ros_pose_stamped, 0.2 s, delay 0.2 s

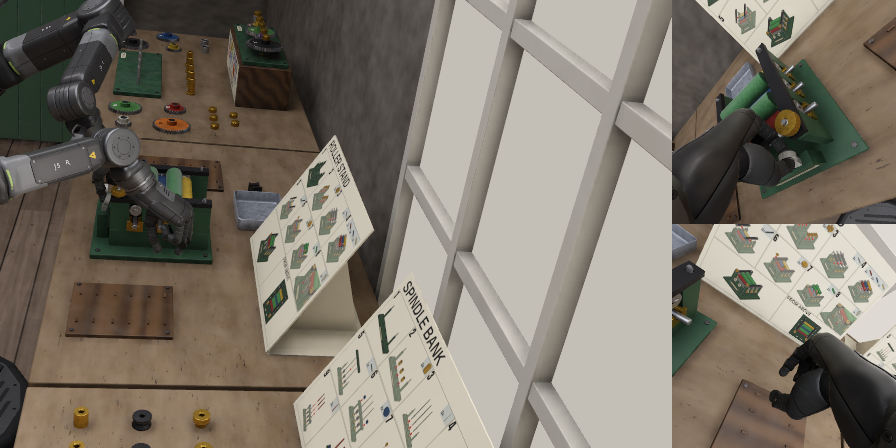R 620 -204 110, 0 1 -100, 98 17 0, 11, tips 15 28 124, 15 65 126, 6 43 74, -10 41 66, -21 39 59. L 447 -21 96, -19 9 -98, -93 -34 15, 0, tips 15 -40 124, 17 -53 125, 6 -45 63, -10 -42 56, -22 -42 51. Base. Camera 930 -1608 918, -1 90 -45, 98 9 15
right_pose: {position: {x: 0.6198, y: -0.2043, z: 0.1104}, orientation: {x: -0.643, y: -0.766, z: -0.001, w: 0.003}}
right_gripper: {position: 0.0111}
right_thumb: {thumb_x: 0.0153, thumb_y: 0.0281, thumb_z: 0.1244}
right_index: {index_x: 0.0151, index_y: 0.0652, index_z: 0.1256}
right_middle: {middle_x: 0.0064, middle_y: 0.0432, middle_z: 0.0740}
right_ring: {ring_x: -0.0096, ring_y: 0.0405, ring_z: 0.0658}
right_little: {little_x: -0.0214, little_y: 0.0388, little_z: 0.0594}
left_pose: {position: {x: 0.4466, y: -0.0212, z: 0.0961}, orientation: {x: 0.810, y: -0.576, z: -0.104, w: 0.017}}
left_gripper: {position: 0.0000}
left_thumb: {thumb_x: 0.0149, thumb_y: -0.0401, thumb_z: 0.1240}
left_index: {index_x: 0.0166, index_y: -0.0534, index_z: 0.1250}
left_middle: {middle_x: 0.0064, middle_y: -0.0449, middle_z: 0.0628}
left_ring: {ring_x: -0.0097, ring_y: -0.0420, ring_z: 0.0559}
left_little: {little_x: -0.0222, little_y: -0.0421, little_z: 0.0508}
base: {forward: 0.0000, left: 0.0000, turn_left: 0.000}

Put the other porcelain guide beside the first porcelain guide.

right_pose: {position: {x: 0.6200, y: -0.2045, z: 0.1105}, orientation: {x: -0.643, y: -0.766, z: -0.001, w: 0.003}}
right_gripper: {position: 0.0113}
right_thumb: {thumb_x: 0.0152, thumb_y: 0.0282, thumb_z: 0.1244}
right_index: {index_x: 0.0150, index_y: 0.0649, index_z: 0.1256}
right_middle: {middle_x: 0.0063, middle_y: 0.0433, middle_z: 0.0742}
right_ring: {ring_x: -0.0097, ring_y: 0.0409, ring_z: 0.0652}
right_little: {little_x: -0.0205, little_y: 0.0389, little_z: 0.0586}
left_pose: {position: {x: 0.4390, y: -0.0175, z: 0.0895}, orientation: {x: 0.815, y: -0.579, z: 0.000, w: -0.006}}
left_thumb: {thumb_x: 0.0169, thumb_y: -0.0511, thumb_z: 0.1200}
left_index: {index_x: 0.0183, index_y: -0.0432, index_z: 0.1211}
left_middle: {middle_x: 0.0063, middle_y: -0.0449, middle_z: 0.0628}
left_ring: {ring_x: -0.0098, ring_y: -0.0414, ring_z: 0.0565}
left_little: {little_x: -0.0219, little_y: -0.0422, little_z: 0.0507}
base: {forward: 0.0000, left: -0.0001, turn_left: 0.000}
